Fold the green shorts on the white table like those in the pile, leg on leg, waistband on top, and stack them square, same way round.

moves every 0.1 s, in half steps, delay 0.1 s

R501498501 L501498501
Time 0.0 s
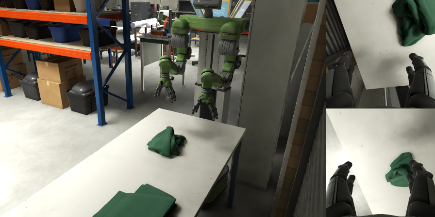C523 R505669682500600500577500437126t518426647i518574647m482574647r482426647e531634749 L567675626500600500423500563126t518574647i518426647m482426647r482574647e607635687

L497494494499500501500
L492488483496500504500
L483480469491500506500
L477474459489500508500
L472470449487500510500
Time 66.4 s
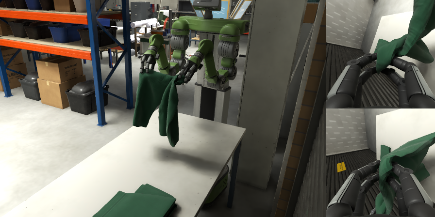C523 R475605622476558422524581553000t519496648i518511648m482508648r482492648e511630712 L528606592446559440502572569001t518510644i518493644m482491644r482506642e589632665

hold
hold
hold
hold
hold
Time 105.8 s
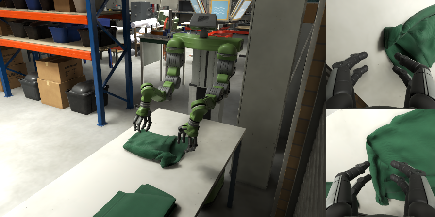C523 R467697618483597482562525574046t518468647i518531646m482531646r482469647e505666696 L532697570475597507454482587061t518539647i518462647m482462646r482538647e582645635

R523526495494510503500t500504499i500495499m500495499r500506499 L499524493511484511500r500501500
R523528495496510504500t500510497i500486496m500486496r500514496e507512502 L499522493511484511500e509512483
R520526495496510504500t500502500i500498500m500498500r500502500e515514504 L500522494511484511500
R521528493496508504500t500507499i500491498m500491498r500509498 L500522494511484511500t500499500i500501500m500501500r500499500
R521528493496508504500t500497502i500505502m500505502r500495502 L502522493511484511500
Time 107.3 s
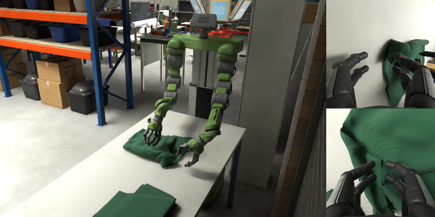C523 R481718611469592477574539555021t518481646i518518646m482518646r482482646e516676700 L531714563445582518436445554059t518538647i518463647m482463646r482537647e588650625

Ri500501500
hold
hold
R499500501
L500498506
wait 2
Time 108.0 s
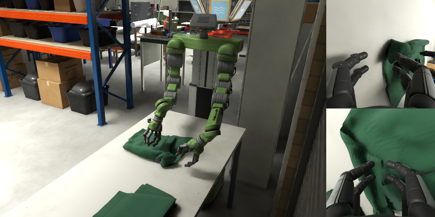C523 R481718611469592477574539555025t518479647i518520647m482520647r482479647e516676700 L531714563445582517436445554059t518538647i518462647m482462646r482538646e588651626

hold
R500500503 L501494507494502500500
R500502503 L504492510490508501500
R500504503 L508490514486512500500
R501504501r500501500 L510488516480516500500t500499500i500501500m500501500r500499500
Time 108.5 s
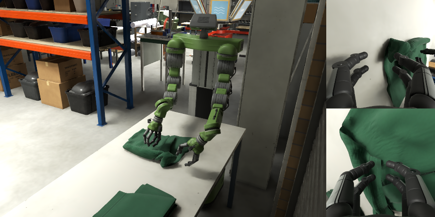C523 R481719611469592477574539555025t518479647i518520647m482520647r482479647e516676700 L531713564445582516438448559059t518538647i518462647m482462646r482538646e589652628

R501504501 L510488519477520500500
R500504500 L510488519477520500500
R500504500 L510488519477520500500t500496499i500506499m500506499r500494499
R501504499t500501500i500499500m500499500r500501500 L508490517475522500500t500499500i500501500m500501500r500499500
R503506500r500501500 L508490517475522500500
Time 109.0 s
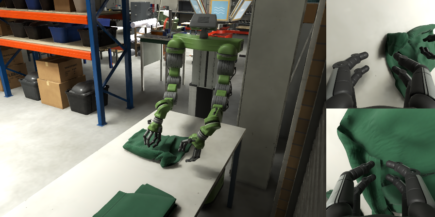C523 R481720611469592477574539555025t518479647i518520647m482520647r482480647e516677700 L534711568448585508448460576057t518536646i518464646m482464646r482536646e591659636

R501506501r500500499 L507490516477522500500i500499501m500499501r500501501
R499506501r500499500 L505492514477522500500
R499506501r500499500 L505492514475520500500t500499500i500501500m500501500r500499500
R500506500r500500501 L505492514475520500500
R500504500 L505494514477522500500
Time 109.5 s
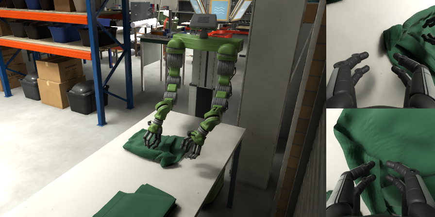C523 R481722610469592477574539555023t518480647i518519646m482519646r482480646e516677700 L536709571449586498466482592055t518536647i518465647m482465647r482535647e593666644

R500504500 L504494513477522500500t500499500
R499506501i500499500m500499500r500502499 L503496511476520501500
R499506501t500501500r500501499 L503494511475520500500t500496499i500506499m500506499r500494499
R497506500 L503494511475522500500t500499500i500501500m500501500r500499500
R497506500 L501496510475522500500t500496499i500506499m500505499r500494499
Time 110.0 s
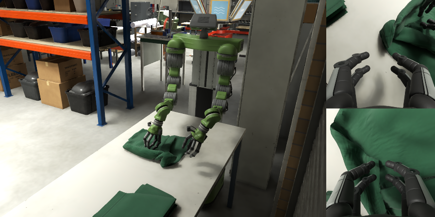C523 R481724610469592477574539555022t518481647i518519646m482518646r482482646e516677700 L537707573448584489485504599050t518533646i518467646m482468646r482533646e595671651

R497506500m500499500 L501498510477520500500t500500501i500499501m500499501r500501501
R497504500m500500501 L500498508477520500500i500499500
R497504500m500501500 L500496508475520500500
R497504500m500501500 L500496508475522500500i500499500r500501500
R497502500 L500498508476522501500t500499500m500501500r500500499
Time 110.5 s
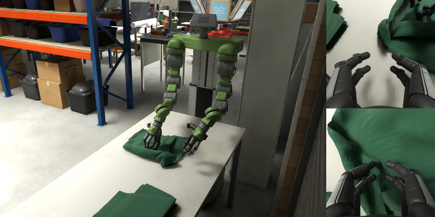C523 R481726609469592477574539555021t518481646i518518646m482518647r482482646e515677699 L537707575445582481502523597049t518533647i518468646m482467647r482532647e596676657

R497500500 L500498508476520501500i500501500
R496500499 L500500508475520500500r500499500
R496498499 L498498507475520500500
R496498499m500499500 L498498507476522498500t500499500m500501500r500500501
R496498499 L497498506477522500500i500501500r500499500
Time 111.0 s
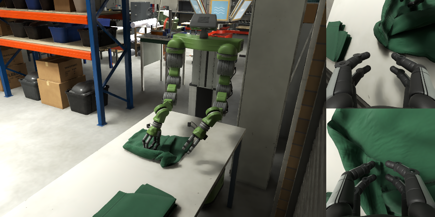C523 R480726608469592477574539555021t518481647i518518646m482519647r482482646e515677698 L537707576441576474521546586048t518532647i518468646m482468647r482532647e598681662

R496498499 L497500506476520501500
R496498499 L497500506475520500500i500501500m500501500
R496498499 L497500506475520500500t500499500
R494498497 L496500507476522498500i500501500m500501500r500499500
R494498497 L496506507476522498500
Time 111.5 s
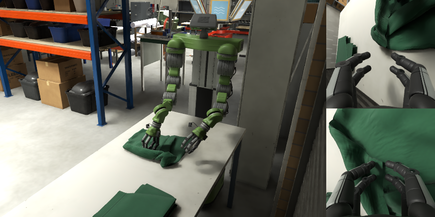C523 R479726607469592477574539555021t518481647i518518646m482518647r482482646e514677697 L536707577436570469536563568046t518531647i518469646m482469647r482531647e600684666

R494498497e496506490 L491512506475520497500i500501500m500501500e503504506
R494500497 L490518504476520495500t500499500
R494498497 L487522504476520495500i500501500m500501500r500499500
R494498497 L484524504475520497500
R494500497 L482528504475520497500i500501500m500501500r500499500
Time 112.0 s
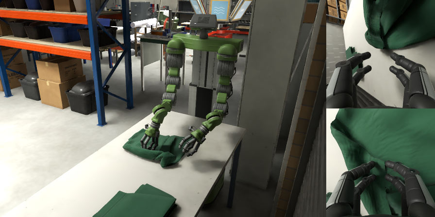C523 R477726606469592477574539555021t518481646i518518646m482518647r482482646e514677696 L533711578432566467550574545044t518530647i518470646m482470647r482530647e601686669

R494500497 L476528501477520497500r500499500
R494498497 L468526492483514497500
R494498497 L459522484490508498500
R494498497 L456518478
R496498499 L459512478
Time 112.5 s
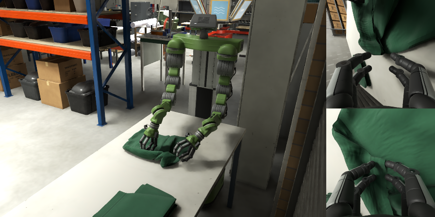C523 R475726605469592477574539555021t518481647i518518646m482518647r482482646e513676694 L525718575429562467556578526043t518529647i518470646m482471647r482529647e599688668

L476506487
hold
hold
hold
hold
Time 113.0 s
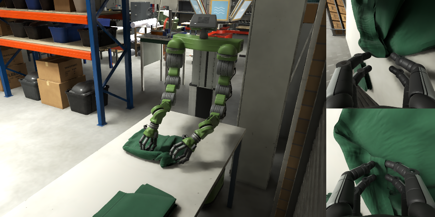C523 R475726604469592477574539555021t518481647i518518646m482518647r482482646e513676694 L520720573429562467556578527043t518529647i518470646m482471647r482529647e596687664

hold
L500498500
L501498499
L500498500
hold
hold
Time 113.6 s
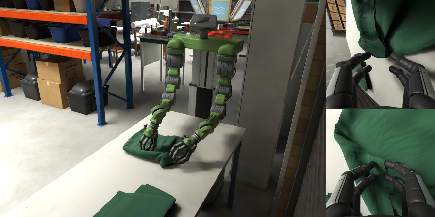C523 R475726604469592477574539555021t518481647i518518646m482518647r482482646e513676694 L520720572429562467556578527043t518529647i518470646m482471647r482529647e596687664

hold
R497498500504500493500t500499500i500502500m500502500r500498500 L497498503t500502500i500498500m500498500r500502500
R494498497510500487500t500497500i500503500m500504500r500497500 L494500503
R492498494513500482500 L491500503t500506500i500494500m500494500r500506500
R493502496514500480500 L490500504
R493502498514500480500m500501500 L489500505
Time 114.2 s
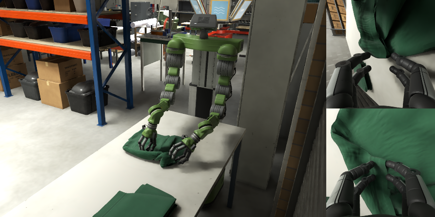C523 R474726604476595482577530557026t518479647i518521646m482521647r482479646e510672689 L519720572429562467556578527048t518532647i518468646m482469647r482531647e596687664

R496504501514500480500 L489500505
R497502500513500482500 L489498505
R497500500512500483500 L490498504
R499500501509500486500 L493498504
R500498503507500490500t500502500i500498500m500498500r500502500 L496498504t500497500i500503500m500503500r500497500
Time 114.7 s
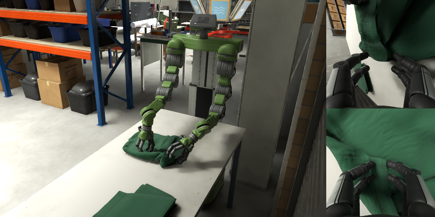C523 R473728603492600495580509559027t518478646i518521646m482522647r482479646e503660680 L516720573429562467556578527055t518535647i518465646m482465647r482535647e595687664

R501498504t500507498i500490497m500490497r500509497 L497498503t500493499i500509499m500509499r500491499
R503498506t500515494i500479491m500478491r500521492 Lt500481495i500526493m500527493r500474493
R506500506t500524489i500467483m500466483r500533484 Lt500470489i500541483m500541483r500459483
R504498504t500524488i500468481m500467481r500533482 Lt500469488i500540481m500540480r500460481
R504498504t500518491i500476487m500476487r500523487 Li500527487m500526487r500474487
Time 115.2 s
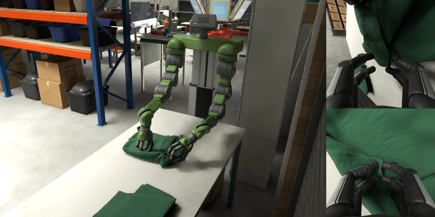C523 R474728603497600498580504560004t518488643i518508642m482508642r482491642e501657678 L516720573429562467556578527028t518523644i518480644m482480644r482520644e594687664

R503500506t500519491i500475487r500524487 Lt500487497i500515496m500514496r500486496
R503500506i500475486m500475486r500524486 Lt500489497i500514496m500513497r500488497
R503498506t500521489i500473484m500474484r500526484 Lt500486495i500517493m500517493r500484494
R506496506t500523488i500472482m500472482r500528483 Lt500480491i500523488m500522488r500478488
Rt500523487i500471481r500528482 Lt500479490i500524487m500524486r500476487
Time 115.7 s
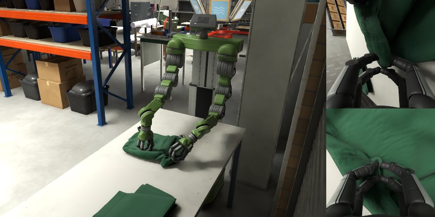C523 R475728604497600498580504560000t519491644i518505642m482504642r482495642e502658678 L516720573429562467556578527001t518512643i518494641m482495641r482506641e594687664

R504500504m500471481r500529482 Lt500477487i500528483m500527483r500473483
R503500506t500524486i500470480r500529480 Lt500476487i500529482m500528483r500472483
R504500507 Lt500476486i500530481m500529482r500472482
Rm500470480 Lm500529481
R503498503 Lr500471481
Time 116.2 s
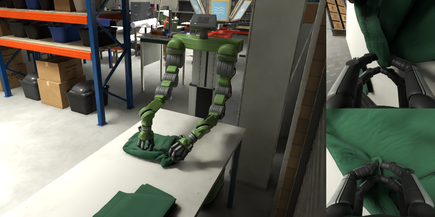C523 R476728605497600498580504560000t519491644i518505642m482504642r482495642e502659679 L516720573429562467556578527001t518510644i518493642m482495642r482505642e594687664

Ri500469480r500530480 Lt500476486
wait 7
R501492504499498501500 L503494500501498499500
R499486504497496503500 L504490499500496497500
R499480504496494504500 L506484497501492496500
R497474503494492506500 L507480496501488496500
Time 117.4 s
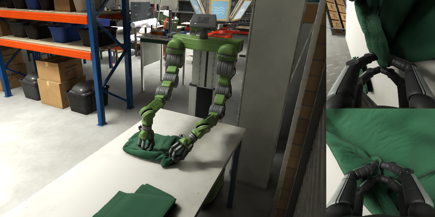C523 R476727605496600497579505561000t519491644i518505643m482504642r482495642e503660680 L516719573430563466556578528001t518510644i518493642m482495642r482505642e594687663

R496470504493492507500 L509474494503488494500
R496468504493492507500 L509474494503488494500
R494468503494490508500 L507474493503486494500
R496468501494490508500 L509476494503486494500
R496466501494490508500 L509474494503488494500
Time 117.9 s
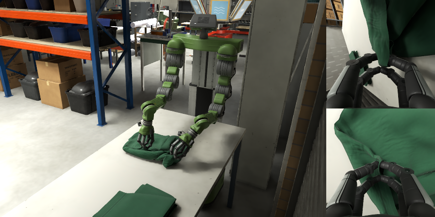C523 R474720605490599491574514566000t519491644i518505643m482504642r482495642e505663684 L518714571437567460556574536000t518510644i518494642m482495642r482505642e593685663

R494468503493490507500 L509474494504488493500
R493468501493492507500 L507472496504488496500
R491468503491492506500 L507472496504490496500
R493468501493492504500 L507472496504492496500
R493470501493492504500 L509474494504494496500
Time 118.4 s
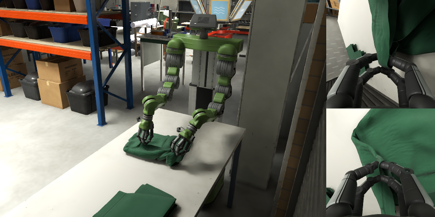C523 R472711604485597483567523571000t519491644i518505643m482504642r482495642e506664687 L520708569445571456555570545000t518510644i518494642m482495642r482505642e591682662

R492468500493490504500 L510474496504494496500
R490470501493490504500 L510472496504492496500
R490468501491492506500 L507470496503492494500
R490470501491492506500 L506472497503492494500
R489468500493492504500 L507474496504492496500
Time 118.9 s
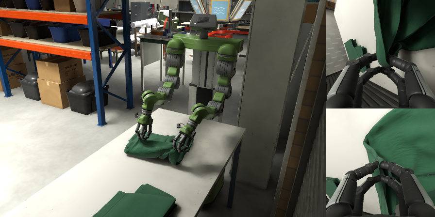C523 R470704604483595475560530574000t519491644i518505642m482504642r482495642e505664690 L522701567451575456555566551000t518510644i518494642m482495642r482505642e590678659

R489470500493492504500 L507474496504492496500
R489468497493492504500 L507472496504492496500
R490470498493490504500 L507470496503492497500
R487468498491490506500 L509472497504492496500t501475486
R486470500491492506500 L509472497504494496500
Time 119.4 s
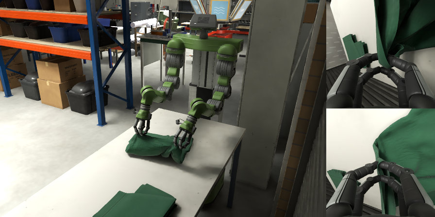C523 R467696602482593468553537576000t518491644i518505642m482504642r482495642e504664691 L524695566457578455554562557000t518510644i518494642m482495642r482505642e587674656

R486470500491492506500 L509470497504494496500
R486472500493492504500 L510472496504492496500i500531480m500530480
R483474500493492504500 L510472496504492496500
R483474500494494506500 L510474496501494496500
R484478501494496506500 L509480497501494496500t500475485r500470480
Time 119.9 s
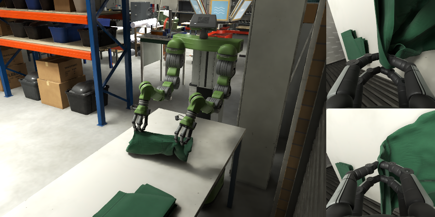C523 R465689601482590460546544577000t518491644i518505642m482504642r482495642e503663692 L525689565462581456552559562000t518510645i518494642m482495642r482505642e585669653

R486484503496496504500 L510484496
R489492505 L509490497501498499500
L510496499
hold
hold
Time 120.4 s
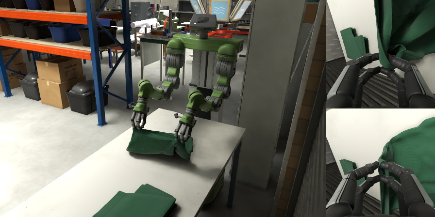C523 R463685600482588456542548578000t518491644i518505642m482504642r482494643e502663692 L525685565465583456551556565000t518510645i518494642m482495642r482505642e584667652

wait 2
Rt501525485 L501498501
L494498506
Ri500469479 L491500508
Rm500470480 L490500510
hold
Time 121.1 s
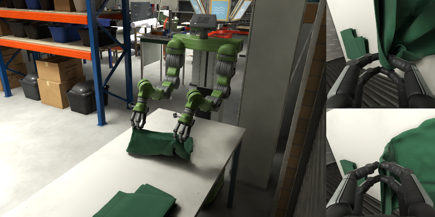C523 R463685600481588456542548577000t518491644i518505643m482504642r482494643e502663692 L524685566465583456551556565000t518510645i518494642m482495642r482505642e583667652

L500498503
hold
Rr500531479
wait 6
R499504499 L500504497
R496510493 L497512491
R492518489 L493520487
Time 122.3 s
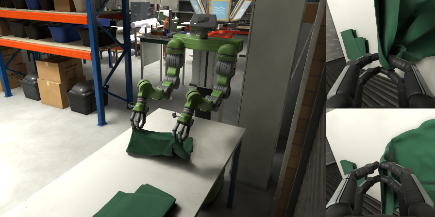C523 R462685601481588456542548577000t518491644i518505643m482504642r482495642e502663692 L523685566465583456551556565000t518510645i518494642m482495642r482505642e582667653

R488524484m500470479 L490524481
R488526481 L489528480
R489528480 L489530477
R489528483 L489532480
R489532483 L490532481
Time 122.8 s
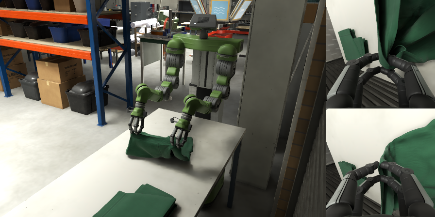C523 R460691596481588456542547578000t518492644i518505643m482504642r482495642e501662690 L520691562466583456551556565000t518510645i518494642m482495642r482505642e581667650

R489532483 L492534483
R490532484499502501500 L492534483500500500500
R492532486497502503500 L492536483
R492532486499502504500 L490536484501500499500
R492534486499502504500 L493536484
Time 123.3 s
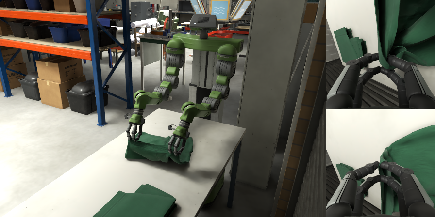C523 R457700591480588456542548577000t518492644i518505643m482504642r482495642e499663687 L516701556466583456551555565000t518510645i518494642m482495642r482505642e579667647

R492534486499502504500 L493536487501500499500
R492536489497504503500 L495538489501500499500
R492534489497504503500 L495538489501500499500
R493534490497502503500 L496538490
R494530491499502504500 L496534490501500499500
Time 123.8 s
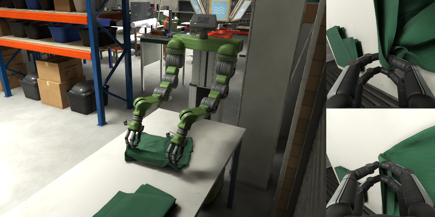C523 R454709586477586455542550575000t518492644i518505643m482504642r482495642e499664685 L514711552467585458552553567000t518510645i518494642m482495642r482505642e577666644

R496524496 L499526493
R497518497497502503500 L499520496i500530481r500471481
Lt500483491i500521489m500520488r500480489
R500502503 Lt500498498i500502499m500501499r500499499
R500498503500500500500 Lt500509502i500487504m500486504r500514504
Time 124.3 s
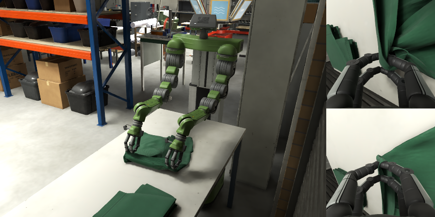C523 R453715584474585454542552574000t518492644i518505643m482504642r482495642e499665685 L513718550468585458552552567000t518510645i518494642m482495642r482505642e575665642

Lt500511502i500484505m500485504r500515504
Lt500511502i500484504
L501500501t500508501i500493502
Lt500502500i500499500
Lt500501500i500499500m500496500r500504500
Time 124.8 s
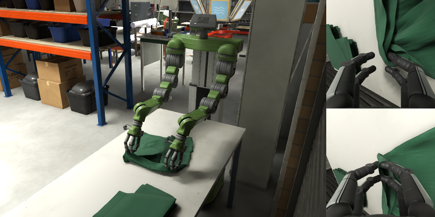C523 R453715584474585454542552574000t518492644i518505643m482504642r482495642e499664684 L513718550468585458552553567027t518522647i518479647m482481646r482519646e575665642

Lt500505500i500494500m500492500r500508500
Lt500505500
hold
hold
Lm500499500
